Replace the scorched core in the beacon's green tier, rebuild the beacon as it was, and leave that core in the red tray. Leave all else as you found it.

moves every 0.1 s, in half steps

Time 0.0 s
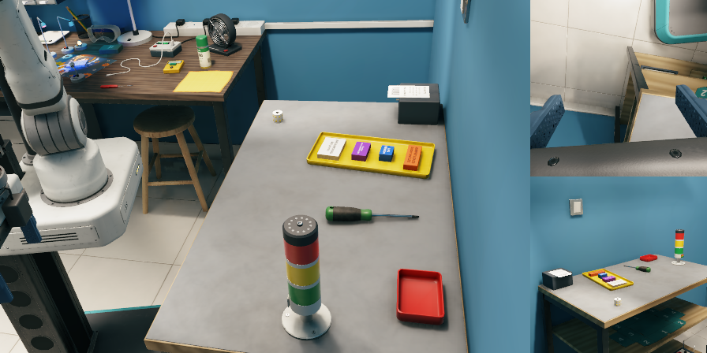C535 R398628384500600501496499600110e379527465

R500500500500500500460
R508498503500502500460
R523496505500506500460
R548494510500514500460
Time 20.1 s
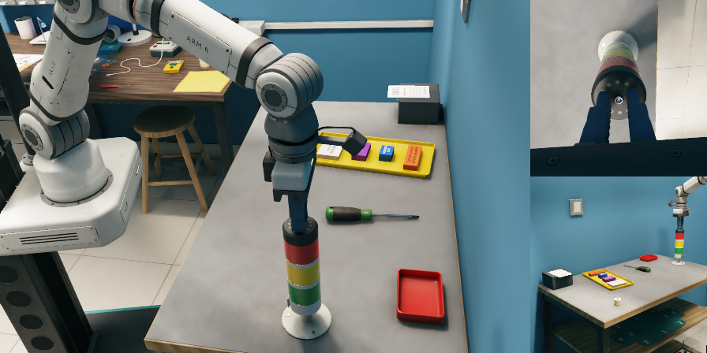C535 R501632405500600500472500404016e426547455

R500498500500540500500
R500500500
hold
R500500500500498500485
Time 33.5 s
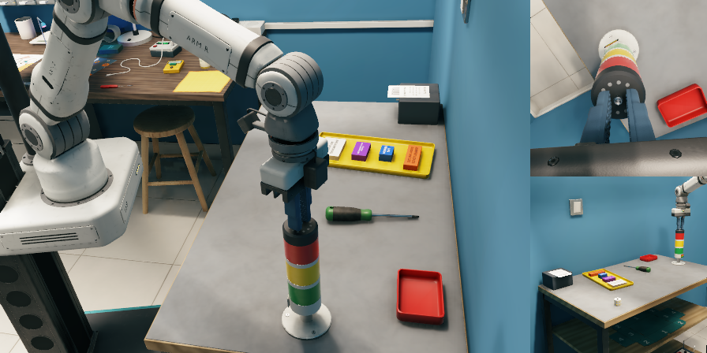C535 R500632405500600500567500574015e426547455

R500500500500612498500
R500498500502612498500
R500498500502612500500
R500500500500614500500
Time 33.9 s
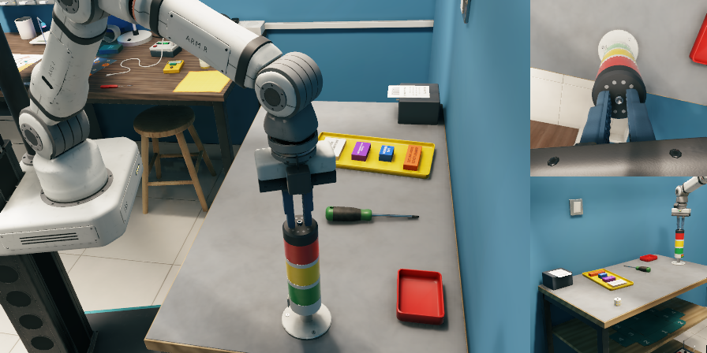C535 R500632405500600500600500500015e426547454

R500500500500614500500
R498500500500612500500
R498500500502612500500
R500500500500612498500
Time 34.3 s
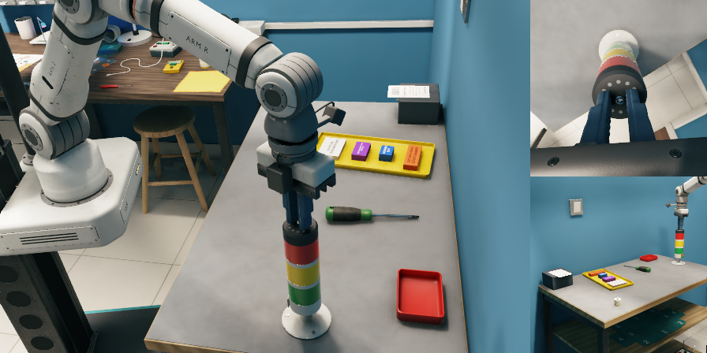C535 R500632405500600501567500426015e426547454

R500498500500612498500
R500500500500612500500
R500500500502614500500
R500500500500612500500
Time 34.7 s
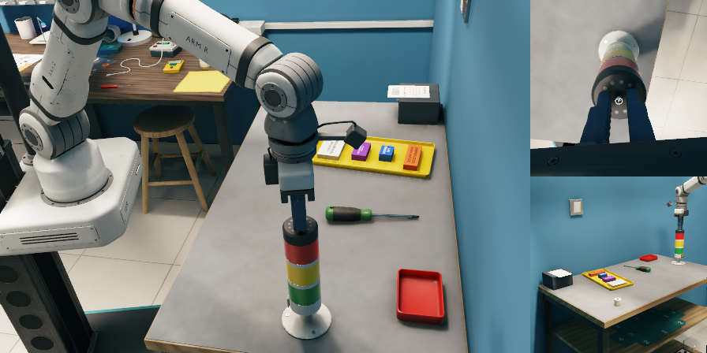C535 R501632405500600501490501400015e426547454

R498498500500584500500
R500500500500540500500
hold
R500500500
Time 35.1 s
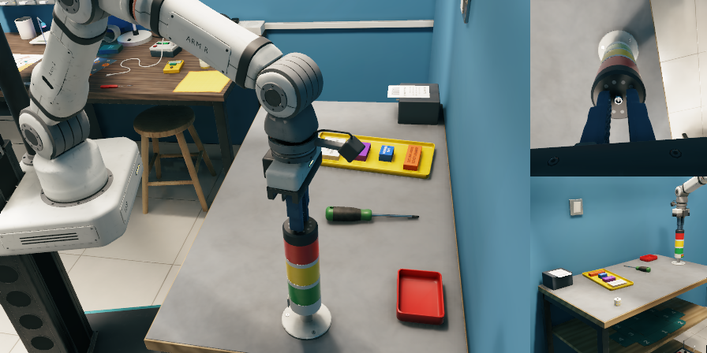C535 R500632405500600500463500407015e426547454

R500498500500498500485
hold
R500500500
hold
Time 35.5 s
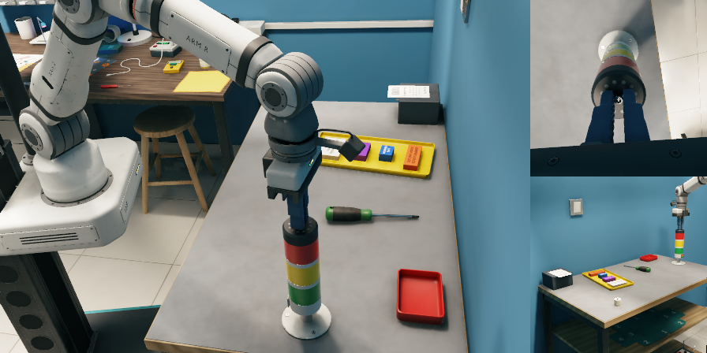C535 R501632405500600500464500407008e426547454

hold
R498500500500474500500
R498500500500432500500
R498500500500404500500
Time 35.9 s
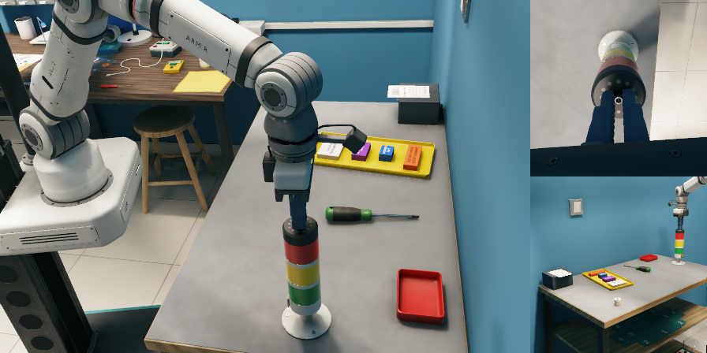C535 R500632405500600500495500400008e426547455

R498500500500396500500
R498500500498396500500
R498500500498396500500
R498500500498396502500
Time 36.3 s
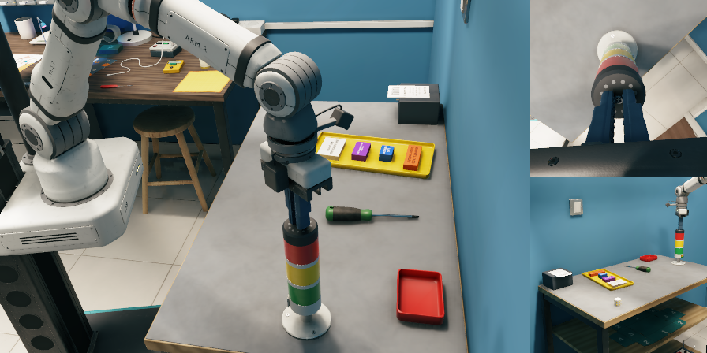C535 R501632405501600500566499425008e426546455

R498500502500396502500
R498500502500394502500
R498500502500394502500
R498500502500396502500
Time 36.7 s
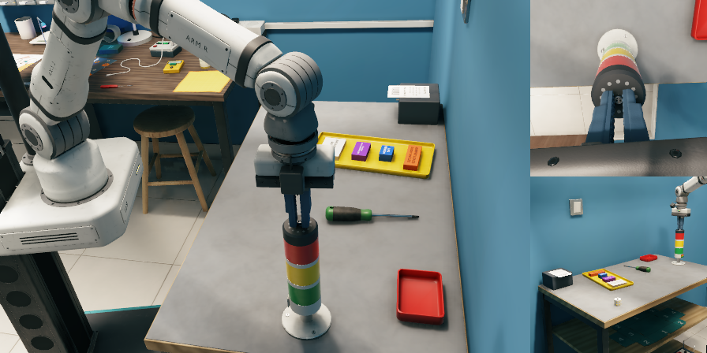C535 R501632405501600500600499494008e426547455

R498500502500396502500
R498500502500396500500
R498500502500396500500
R498500502500396502500
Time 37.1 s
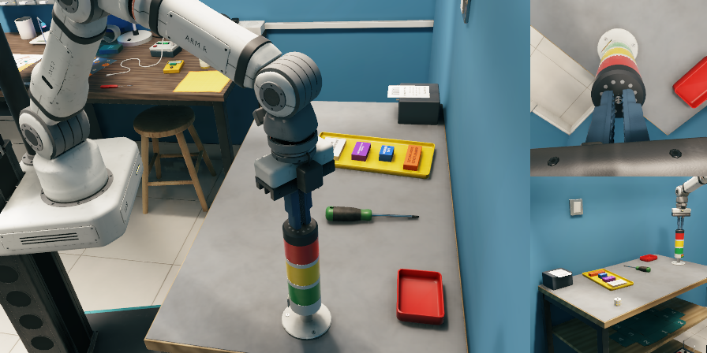C535 R501632405501600500576499565008e426546455

R498500502498394502500
R498500500498394502500
R498500500500396502500
R498500500500422502500
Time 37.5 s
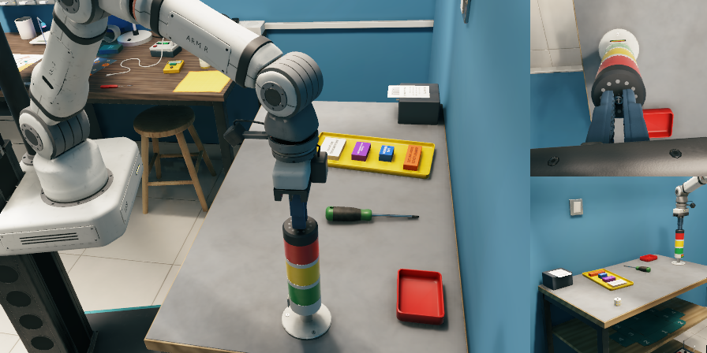C535 R501632405500600500511500599008e426547455

R498500500500464500500
hold
hold
R498500500500500500510
R498500500500500500507
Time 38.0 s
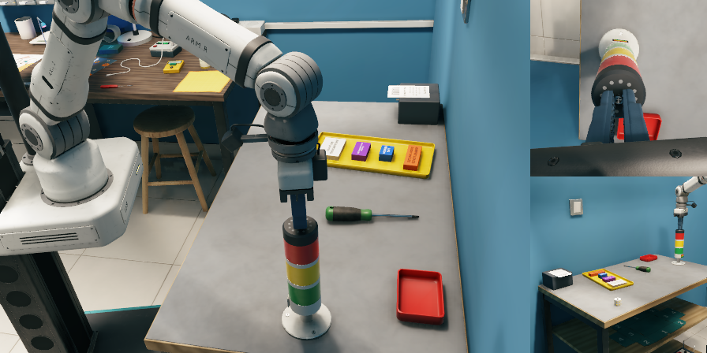C535 R501632405501600500502500600008e426547455

hold
hold
R500500500500512500500
R500500500500548500500
